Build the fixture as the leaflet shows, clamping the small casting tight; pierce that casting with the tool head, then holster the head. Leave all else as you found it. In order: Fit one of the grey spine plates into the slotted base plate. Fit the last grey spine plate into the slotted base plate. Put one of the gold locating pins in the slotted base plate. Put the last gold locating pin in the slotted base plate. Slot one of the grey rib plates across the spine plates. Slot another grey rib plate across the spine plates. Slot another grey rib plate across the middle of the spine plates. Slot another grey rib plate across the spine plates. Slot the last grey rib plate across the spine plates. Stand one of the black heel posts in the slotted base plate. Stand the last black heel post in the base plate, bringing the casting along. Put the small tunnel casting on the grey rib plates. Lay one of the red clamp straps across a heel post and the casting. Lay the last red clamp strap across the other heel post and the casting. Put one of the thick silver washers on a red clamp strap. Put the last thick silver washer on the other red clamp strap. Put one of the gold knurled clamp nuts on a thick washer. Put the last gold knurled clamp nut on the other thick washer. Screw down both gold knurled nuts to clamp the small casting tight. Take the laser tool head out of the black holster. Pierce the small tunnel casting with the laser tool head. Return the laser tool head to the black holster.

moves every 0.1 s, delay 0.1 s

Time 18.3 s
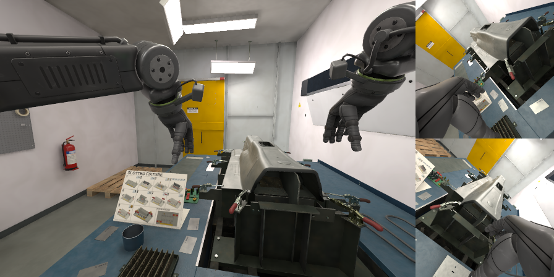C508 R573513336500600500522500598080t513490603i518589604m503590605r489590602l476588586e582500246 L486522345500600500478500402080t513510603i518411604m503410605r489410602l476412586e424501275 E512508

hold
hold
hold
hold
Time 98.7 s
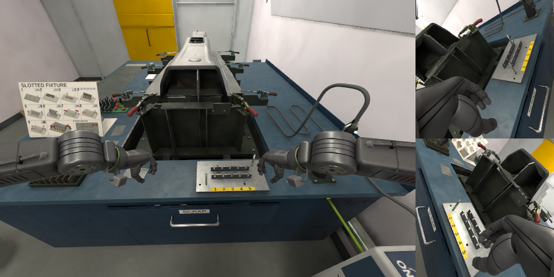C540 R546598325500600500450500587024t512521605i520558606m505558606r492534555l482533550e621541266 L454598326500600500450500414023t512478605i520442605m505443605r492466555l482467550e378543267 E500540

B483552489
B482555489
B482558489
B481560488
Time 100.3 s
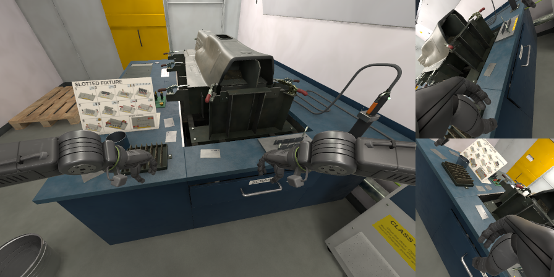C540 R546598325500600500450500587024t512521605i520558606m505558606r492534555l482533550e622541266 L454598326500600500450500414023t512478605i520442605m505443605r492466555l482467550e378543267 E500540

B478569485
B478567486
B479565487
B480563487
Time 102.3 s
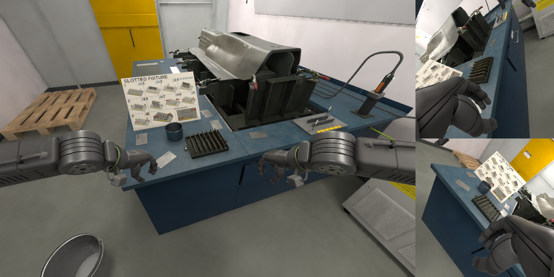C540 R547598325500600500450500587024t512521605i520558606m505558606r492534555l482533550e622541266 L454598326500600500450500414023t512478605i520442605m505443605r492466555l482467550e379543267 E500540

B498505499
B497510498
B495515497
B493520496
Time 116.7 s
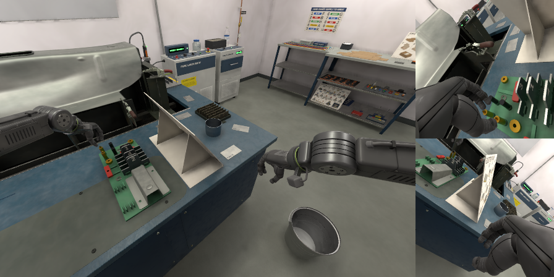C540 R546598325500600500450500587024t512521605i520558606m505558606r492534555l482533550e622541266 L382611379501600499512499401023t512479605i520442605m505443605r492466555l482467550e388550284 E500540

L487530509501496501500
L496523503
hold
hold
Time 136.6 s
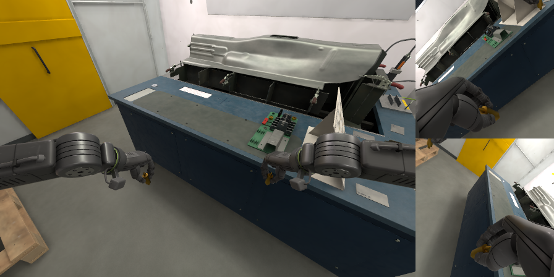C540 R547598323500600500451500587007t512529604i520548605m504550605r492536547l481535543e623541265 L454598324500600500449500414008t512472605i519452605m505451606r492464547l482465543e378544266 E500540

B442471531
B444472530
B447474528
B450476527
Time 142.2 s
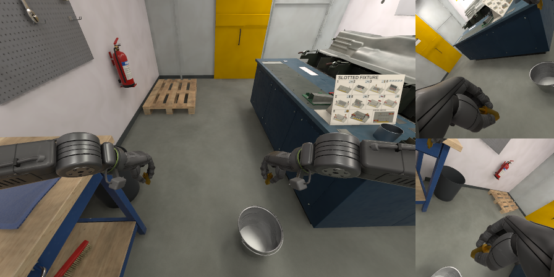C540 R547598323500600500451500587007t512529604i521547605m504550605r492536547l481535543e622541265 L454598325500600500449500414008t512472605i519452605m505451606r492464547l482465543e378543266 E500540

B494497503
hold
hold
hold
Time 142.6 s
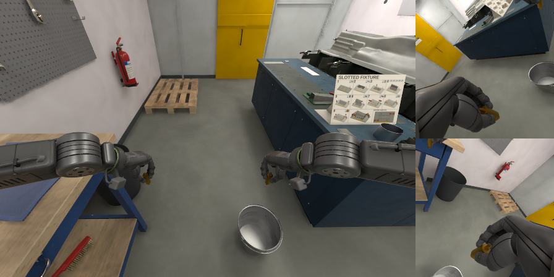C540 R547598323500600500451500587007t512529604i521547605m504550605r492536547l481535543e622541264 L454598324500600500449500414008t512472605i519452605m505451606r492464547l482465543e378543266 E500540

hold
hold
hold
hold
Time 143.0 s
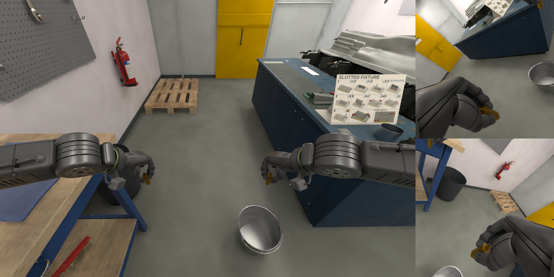C540 R547598323500600500451500587007t512529604i521547605m504550605r492536547l481535543e623541264 L454598324500600500449500414008t512472605i519452605m505451606r492464547l482465543e378544266 E500540

hold
B500498500
B500494500
B501489500
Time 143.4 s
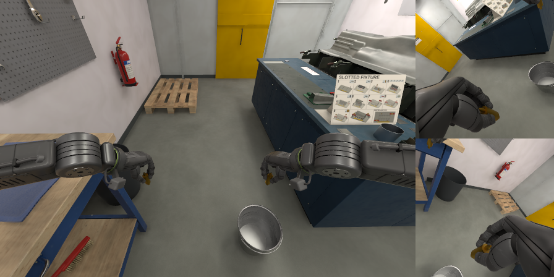C540 R547598323501600500451500587007t512529604i521547605m504550605r492536547l481535543e623541264 L454598324500600500449500414008t512472605i519452605m505451606r492464547l482465543e378543266 E500540

B501484500
B501479500
B501474500
B502469500
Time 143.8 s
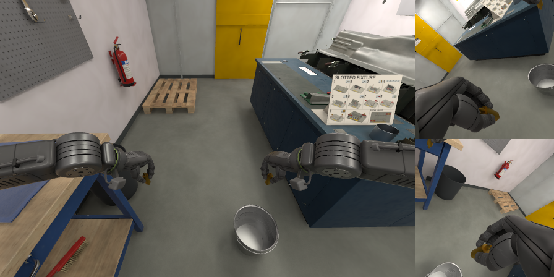C540 R547598323500600500451500587007t512529604i521547605m504550605r492536547l481535543e623541264 L454598324500600500449500414008t512472605i519452605m505451606r492464547l482465543e378543266 E500540

B502464501
B503460501
B503456500
B503452500
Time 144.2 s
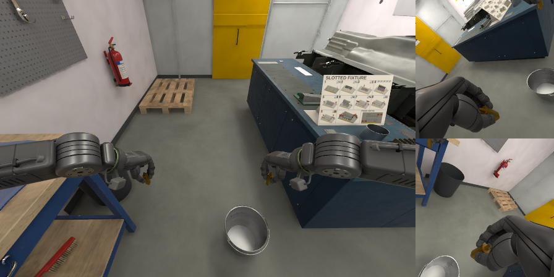C540 R547598323500600500451500587007t512529604i521547605m504550605r492536547l481535543e623541264 L454598324500600500449500414008t512472605i519452605m505451606r492464547l482465543e378543266 E500540

B503448500
B503445501
B503441501
B504438500
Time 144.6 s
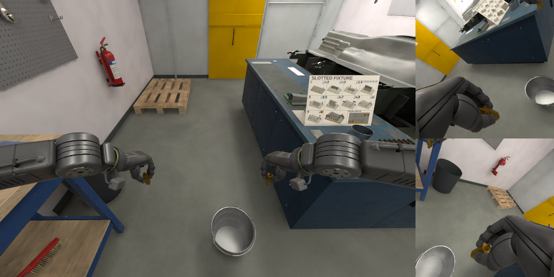C540 R547598323500600500451500587007t512529604i521547605m504550605r492536547l481535543e623541264 L454598324500600500449500414008t512472605i519452605m505451606r492464547l482465543e378543266 E500540

B504435500
B504433501
B504431501
B504429500
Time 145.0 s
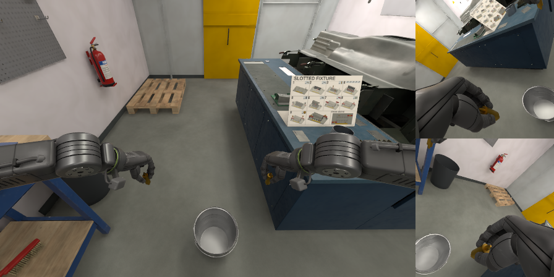C540 R547598323500600500451500587007t512529604i521547605m504550605r492536547l481535543e623541264 L454598324500600500449500414008t512472605i519452605m505451606r492464547l482465543e378543266 E500540

B504427500
B504426501
B505426501
B505425501
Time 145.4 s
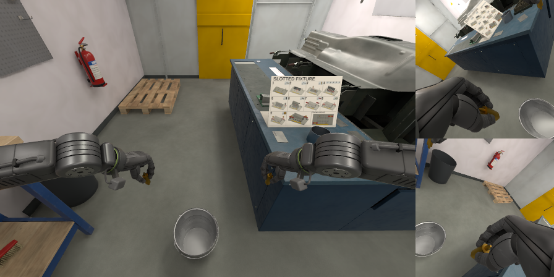C540 R547598323500600500451500587007t512529604i521547605m504550605r492536547l481535543e622541264 L454598324500600500449500414008t512472605i519452605m505451606r492464547l482465543e378543266 E500540

B504425500
Lt500481492i499507497 B504425500
B504426501
B505426501
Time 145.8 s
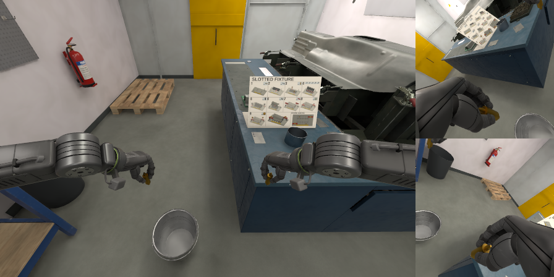C540 R547598323500600500451500587007t512529604i521547605m504550605r492536547l481535543e622541264 L454598324500600500449500414008t512472604i520452605m505451606r492464547l482465543e377543266 E500540

B504428500
B504430500
B504431501
B504433501
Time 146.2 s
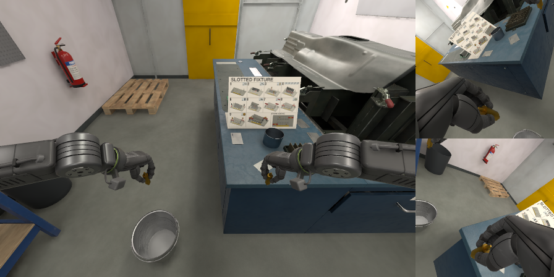C540 R547598323500600500451500587007t512529604i521547605m504550605r492536547l481535543e622541264 L454598324500600500449500414008t512472604i520452605m505450606r492464547l482465543e378543266 E500540

Rt502516494i497492497 B504436501
B504439500
B503442500
B503446500
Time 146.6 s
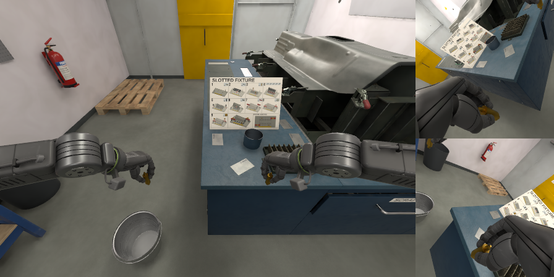C540 R547598323500600500451500587007t512529604i519548605m504550605r492536547l481535543e622541264 L454598324500600500449500414008t511472604i520452605m505450606r492464547l482465543e377543266 E500540

Lt502481493m499512494 B503449501
B503453501
B503457500
B502462500
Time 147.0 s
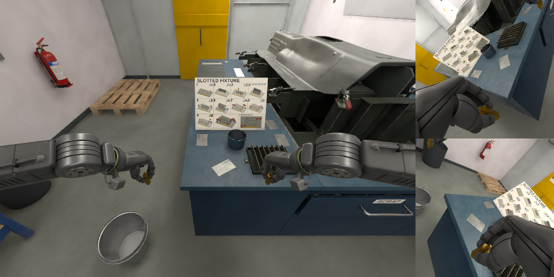C540 R547598323500600500451500587007t512529604i519548605m504550605r492536547l481535543e622541264 L454598324500600500449500414007t512472604i520452605m505451606r492464547l482465543e377543266 E500540

B502466500
B502470500
B501475500
B501480501
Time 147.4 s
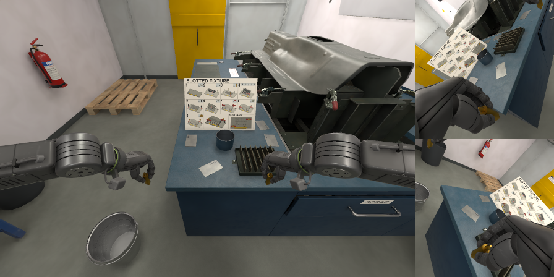C540 R547598323500600500451500587007t512529604i519548605m504550605r492536547l481535543e621541264 L454598324500600500449500414007t512472604i520452605m505451606r492464547l482465543e376543266 E500540

B501485500
B501490500
hold
B500498500
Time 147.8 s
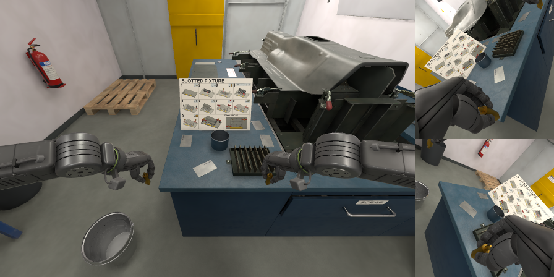C540 R547598323500600500451500587007t512529604i519548605m504550605r492536547l481535543e622541264 L454598324500600500449500414007t512472604i520452605m505451606r492464547l482465543e377543266 E500540

B500495500
B501489500
B501484500
B501479500
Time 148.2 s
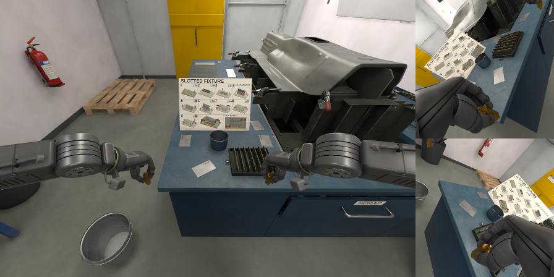C540 R547598323501600500451500587007t512529604i519548605m504550605r492536547l481535543e623541264 L454598324500600500449500414007t512472604i520452605m505451606r492464547l482465543e378543266 E500540

B501475501
B502470501
B502465500
B502460500
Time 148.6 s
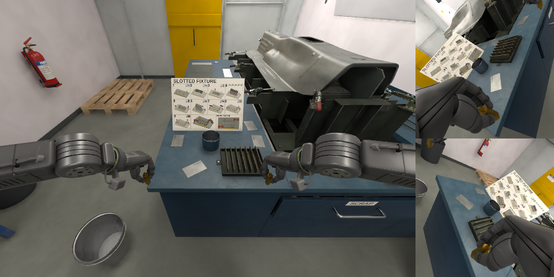C540 R547598323501600500451500587007t512529604i519548605m504550605r492536547l481535543e623541264 L454598324500600500449500414007t512472604i520452605m505451606r492464547l482465543e378543266 E500540

B503456500
B503452501
B503449501
B503445501
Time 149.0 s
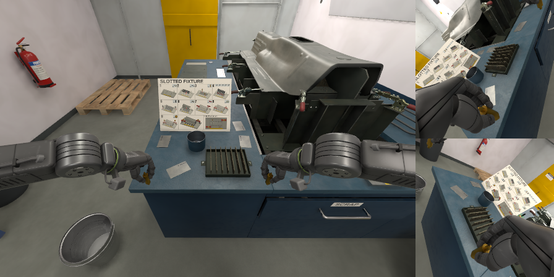C540 R547598323500600500451500587007t512529604i519548605m504550605r492536547l481535543e623541264 L454598324500600500449500414007t512472604i520452605m505451606r492464547l482465543e378543266 E500540

Rt501515495 B504442500
B504438500
B504436501
B504433501
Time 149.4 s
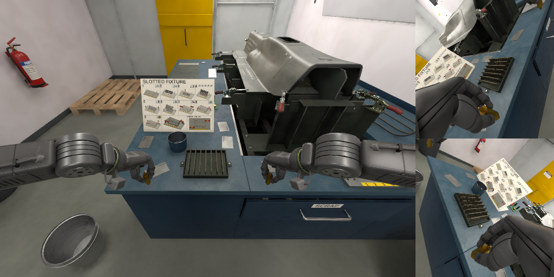C540 R547598323500600500451500587007t512529604i519548605m504550605r492536547l481535543e623541264 L454598324500600500449500414007t512472604i520452605m505451606r492464547l482465543e378543266 E500540

Lt503481493i498508497 B504431500
B504429500
B504428501
B505427501
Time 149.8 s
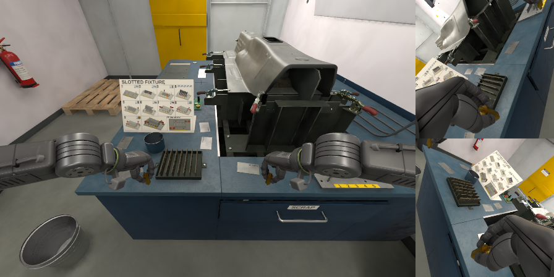C540 R547598323500600500451500587007t512529604i519548605m504550605r492536547l481535543e623541264 L454598324500600500449500414008t513472604i520452605m505451606r492464547l482465543e378543266 E500540

B505426501
B504425501
Rt501517494i499493497 B504425501
B504425500
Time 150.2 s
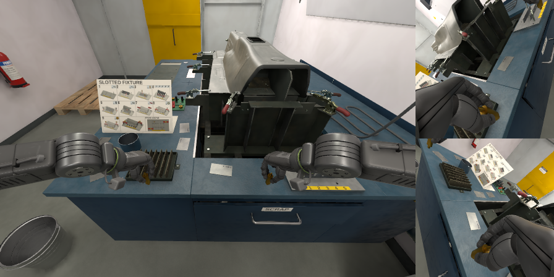C540 R547598323500600500451500587007t512529604i519548605m504550605r492536547l481535543e623541264 L454598324500600500449500414008t513472604i520452605m505451606r492464547l482465543e378543266 E500540

B505426500
B505427501
B504428501
B504430501
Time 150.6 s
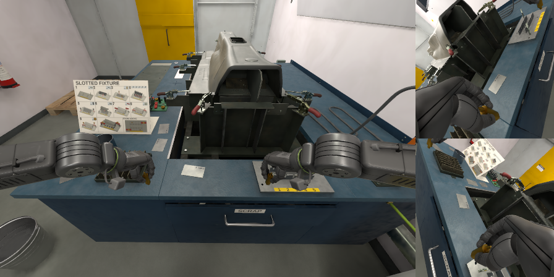C540 R547598323500600500451500587007t512529604i520547605m504550605r492536547l481535543e622541264 L454598324500600500449500414008t513472604i520452605m505451606r492464547l482465543e378543266 E500540

B504432501
B504434501
B504437500
Lt501481494 B504440500
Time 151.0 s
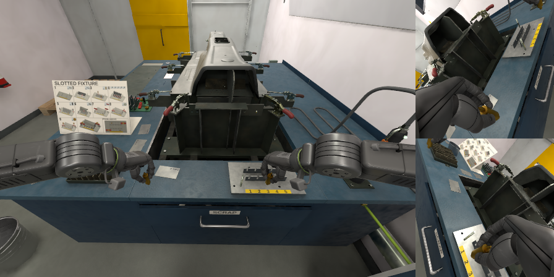C540 R547598323500600500451500587007t512529604i520547605m504550605r492536547l481535543e622541264 L454598324500600500449500414008t513472604i520452605m505451606r492464547l482465543e377543266 E500540

B503443501
B503446501
B503449500
B503453500
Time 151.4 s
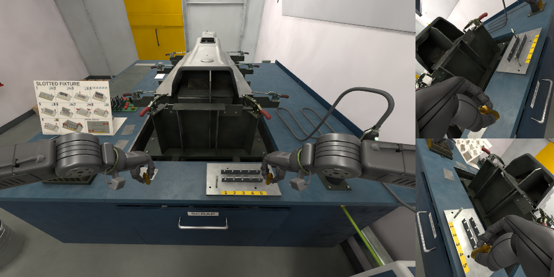C540 R547598323500600500451500587007t512529604i520547605m504550605r492536547l481535543e622541264 L454598324500600500449500414008t513472605i520452605m505451606r492464547l482465543e377543266 E500540

B503458501
B502463501
B502467500
B502471500
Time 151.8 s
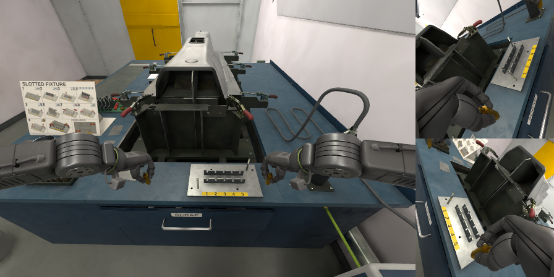C540 R547598323500600500451500587007t512529604i520547605m504550605r492536547l481535543e622541264 L454598324500600500449500414008t513472605i520452605m505451606r492464547l482465543e377543266 E500540

B501476500
B501481500
B501486500
B501491500
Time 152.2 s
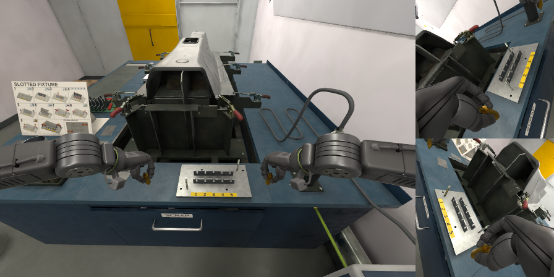C540 R547598323500600500451500587007t512529604i520547605m504550605r492536547l481535543e622541264 L454598324500600500449500414008t513472605i520452605m505451606r492464547l482465543e377543266 E500540

hold
hold
hold
L512501512501505500500
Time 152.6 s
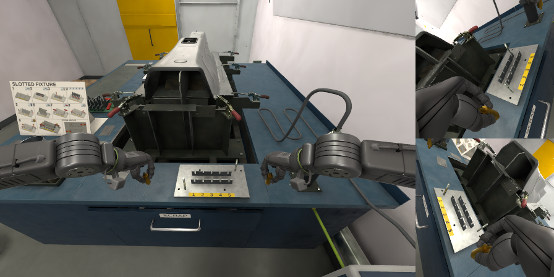C540 R547598323500600500451500587007t512529604i520547605m504550605r492536547l481535543e623541264 L454598324500600500449500414008t513472605i520452605m505451606r492464547l482465543e378543266 E500540

L526503526501510500500
L538506539502515500500
L544507545502518500500
L547507548503519499500t500481492e543492553
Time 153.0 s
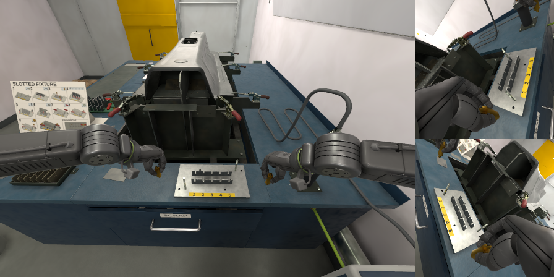C540 R547598323500600500451500587007t512529604i520547605m504550605r492536547l481535543e622541264 L464600335499600501437500422008t513472605i520452605m505451606r492464547l482465543e386540280 E500540

L548506548503519499500
L548506548503519499500
L547507548503519499500
L544511546503518499500
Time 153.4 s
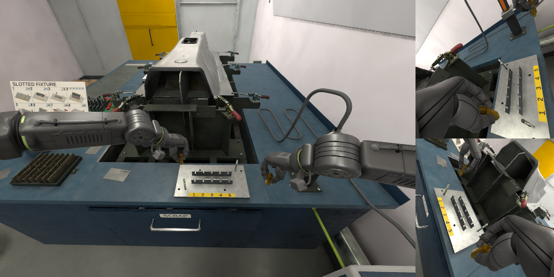C540 R547598323500600500451500587007t512529604i520547605m504550605r492536547l481535543e622541264 L481603352500600503421502439007t512472604i520452605m505451606r492464547l482465543e402540296 E500540

L538518540503515499500
L527528527503511499500
L515536514
L505541505e513524508
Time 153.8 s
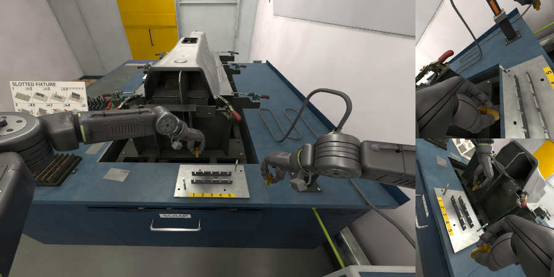C540 R547599323500600500451500587007t512529604i520547605m504550605r492536547l481535543e622541264 L491612363501600504413503451007t512472604i520452605m505451606r492464547l482465543e414550305 E500540

L501543501e508521505
L499543500e507522503
L499539499e506522502
L499526499e504516501
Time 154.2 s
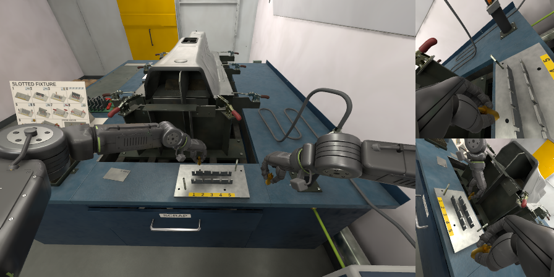C540 R547598323500600500451500587007t512529604i520547605m504550605r492536547l481535543e622541264 L491626364502600505413504451007t512472604i520452605m505451606r492464547l482465543e417557306 E500540

L499513499e502508500
hold
hold
hold
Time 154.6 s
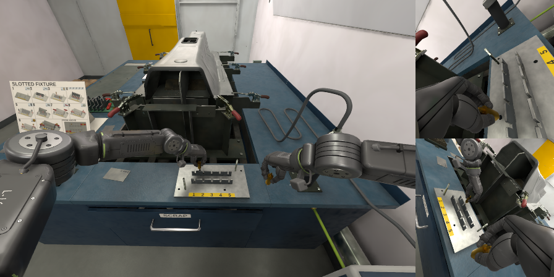C540 R547598323500600500451500587007t512529604i520547605m504550605r492536547l481535543e622541264 L491630364502600506413504451007t512472604i520452605m505451606r492464547l482465543e418559306 E500540

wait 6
L500501499500500499500
L500503498
L500504498500500498500
L500505498
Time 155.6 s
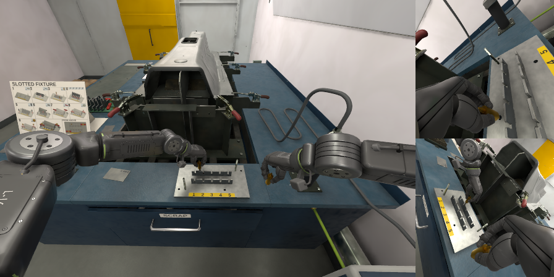C540 R547598323500600500451500587007t512529604i520547605m504550605r492536547l481535543e622541264 L492631364503600505413505451007t512472604i520452605m505451606r492464547l482465543e417560306 E500540

Rt502517494 L500505499
L500505499
L500505499
L500505499
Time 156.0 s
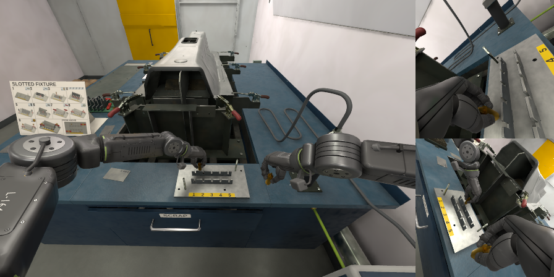C540 R547598323500600500451500587007t512529604i520548605m504550605r492536547l481535543e622541264 L492633364503600505413506451007t512472604i520452605m505451606r492464547l482465543e418561306 E500540

L499505499
L499504499
hold
hold
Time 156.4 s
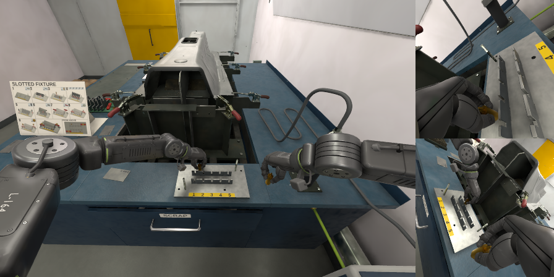C540 R547598323500600500451500587007t512529604i520548605m504550605r492536547l481535543e622541264 L492634364503600505413506451007t512471604i520452605m505451606r492464547l482465543e418562306 E500540

Lt501486496i498506498m500509496
Lt500495499i499502500m500503499
Lt500501500i500499500m500499500
Lt500501500m500499500
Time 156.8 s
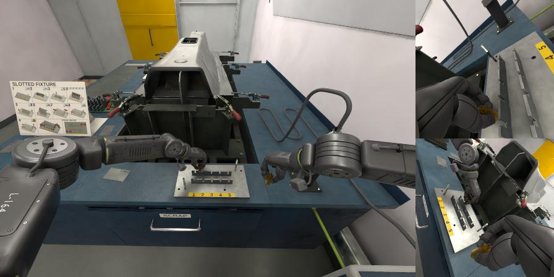C540 R547598323500600500451500587007t512529604i520548605m504550605r492536547l481535543e622541264 L492634364503600505413506451010t512473605i519451605m505449606r492464547l482465543e418562306 E500540

Lt500502500i500498500m500499500
Lt500502500i500498500m500498500
Lt500505499i500494499m500494499r500501501l500501501
Lt501505500i500493500m500493499r500501504l500500502
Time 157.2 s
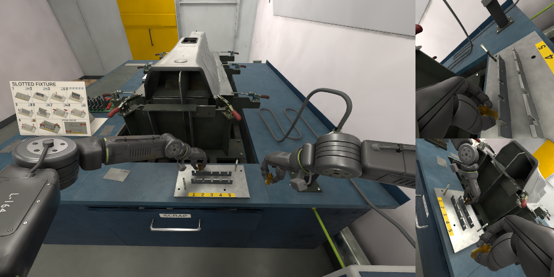C540 R547598323500600500451500587007t512529604i520548605m504550605r492536547l481535543e622541264 L492634364503600505413506451014t512475605i520449605m505447606r492464547l482465543e418563306 E500540

Lm500496499r500501503l500501503
Lr500501506l501503503
Ll501502504
hold
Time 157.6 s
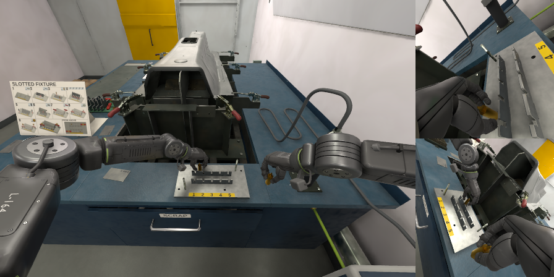C540 R547598323500600500451500587007t512529604i520548605m504550605r492536547l481535543e622541264 L492634364503600505413506451024t512479605i520443605m505442605r492466553l482467547e418563306 E500540

Lr500500502l500500502
hold
Ll500500501
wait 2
R491501503500494500500 L500485498
R483503508501488500500 L500470498
R475504512501482501500 L499454499e493474499
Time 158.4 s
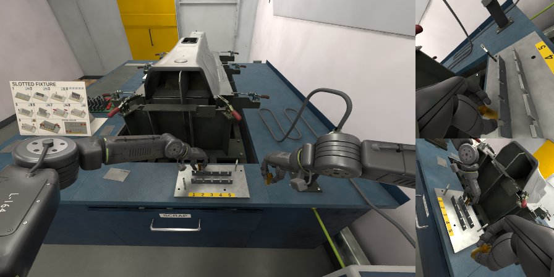C540 R546598323500600500448500585007t512529604i520548605m504550605r492536547l481535543e621540266 L492632364503600506413506451024t512480605i520442605m505442605r492466555l482467550e417560306 E500540

R472505514501479501500 L498448498e491470496
R470505515501478501500 L492447490500497500500e486466493
R470506515502478501500 L483452481499494500500e477465486
R469506514502477502500 L472464468499489500500e466467477
